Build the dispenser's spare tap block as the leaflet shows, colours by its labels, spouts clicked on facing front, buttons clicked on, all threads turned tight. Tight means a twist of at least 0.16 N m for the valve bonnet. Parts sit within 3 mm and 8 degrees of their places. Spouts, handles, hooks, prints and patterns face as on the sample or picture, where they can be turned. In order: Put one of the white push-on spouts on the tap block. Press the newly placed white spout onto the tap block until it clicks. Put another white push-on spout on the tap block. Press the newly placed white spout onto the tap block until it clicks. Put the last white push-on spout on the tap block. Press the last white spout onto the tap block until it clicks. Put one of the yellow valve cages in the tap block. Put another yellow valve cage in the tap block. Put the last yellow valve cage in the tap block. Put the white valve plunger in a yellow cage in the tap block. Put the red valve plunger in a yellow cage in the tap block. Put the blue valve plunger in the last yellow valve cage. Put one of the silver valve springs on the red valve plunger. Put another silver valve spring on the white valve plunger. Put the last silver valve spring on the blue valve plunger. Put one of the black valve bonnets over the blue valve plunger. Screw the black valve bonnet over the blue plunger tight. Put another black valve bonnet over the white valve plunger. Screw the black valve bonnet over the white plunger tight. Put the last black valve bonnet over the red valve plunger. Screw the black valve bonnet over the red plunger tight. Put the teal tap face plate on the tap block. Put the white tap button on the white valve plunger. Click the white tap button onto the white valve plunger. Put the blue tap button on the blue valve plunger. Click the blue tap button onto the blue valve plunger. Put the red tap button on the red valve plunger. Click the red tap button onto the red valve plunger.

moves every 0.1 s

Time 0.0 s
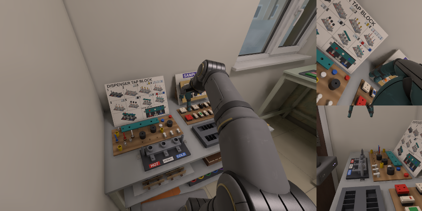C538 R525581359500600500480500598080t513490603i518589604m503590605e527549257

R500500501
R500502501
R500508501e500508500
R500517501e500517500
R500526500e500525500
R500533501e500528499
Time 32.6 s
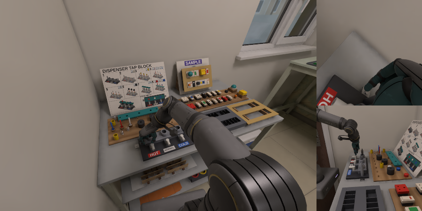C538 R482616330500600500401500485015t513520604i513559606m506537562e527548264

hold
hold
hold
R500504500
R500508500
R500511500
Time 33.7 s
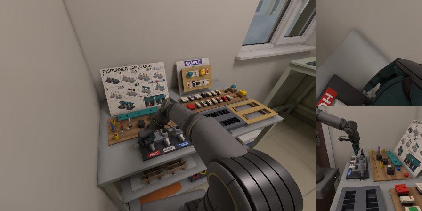C538 R481618330501600501401501486015t512520604i513558606m506537562e526549265

R500504501t501500501
R500498501
R500486501
R500474501
R501470500
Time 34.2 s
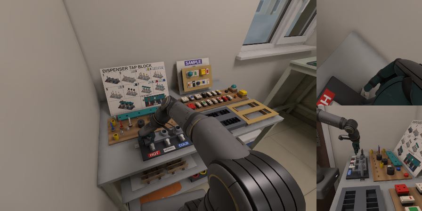C538 R481614330501600500401501485015t513520605i513558606m506537562e527548264

R501475500
R501486500
R500493501
hold
hold
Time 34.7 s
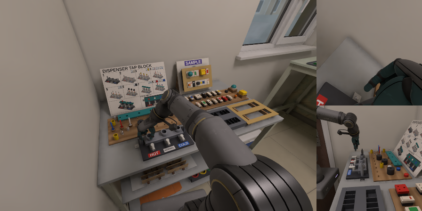C538 R481608330500600500401500486015t513520605i513558606m506537562e527548262

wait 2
Rt500497500i500505501m499500504
Rt500488501i501515501m499501517
Rt500477500i501524499m498519535
Rt500474498i503524498m498546537
Rt500481497i504516497m499546523
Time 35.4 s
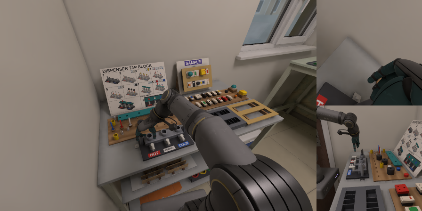C538 R481608330500600500401500485056t513500605i514582606m503554598e527548262

Rm500534507
Rm500516500
Ri501501500m500507500
hold
hold
hold
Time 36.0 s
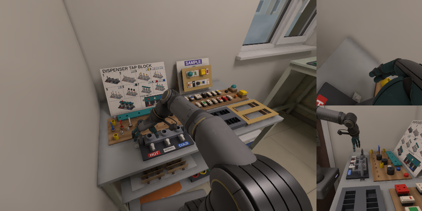C538 R481608330500600500401500485080t513490603i518589604m503590605e527548262

hold
R499493501t500503501i500497501m500499500
R496486502t500512501i500489501m500493500
R484485506500504500500t500516501i500485501m500488500
R472489511500509500500t500514500i500487500m500488500
R463497514500515501500t500512500i500489500m500488500
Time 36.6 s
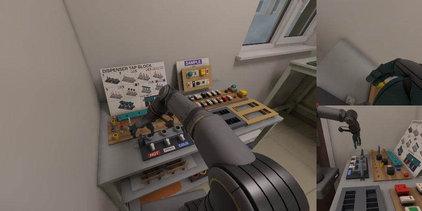C538 R477604331500600500401500489059t513505604i518574605m503579605e527548263

R461502515500519501500i500488500m500488500
R461505515500522501500t500507500i500495500m500488500
R461506514500523500500t500505500i500495500m500495500
R461506514500523501500t500504500m500495500
R460507514500523501500t500502500i500497500m500499500
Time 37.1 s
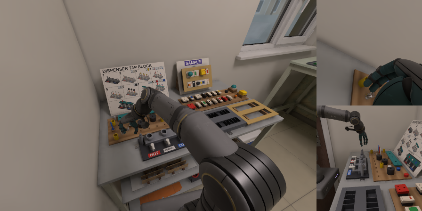C538 R460605337500600499402501519037t513515604i518563605m503565605e524549268

R461507514500523501500t500503500i500497500m500498500
R461507514501523500500t500501500i500499500
R464508513501520500500i500501500m500499500
R467510512501515501500m500499500
R473516510500509501500i500501500
